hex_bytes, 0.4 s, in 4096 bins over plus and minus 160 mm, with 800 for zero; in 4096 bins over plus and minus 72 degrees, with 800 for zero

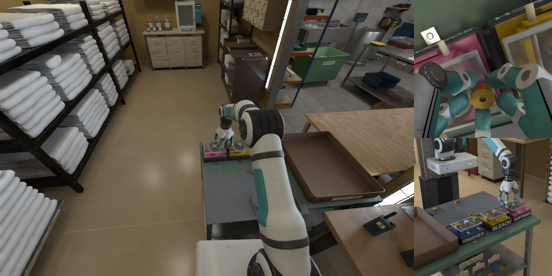R 103 731 690, 0 100 0, 34 0 -94, 31, tips 0 -24 146, 22 -8 146, 14 18 146, -14 19 147, -22 -8 146. Base. Camera 1673, 0 70 72, 100 0 0

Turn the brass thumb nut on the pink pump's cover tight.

8028037FE7F78004B2CAA80080080080080080080080080080E7F27FB800800800800800800
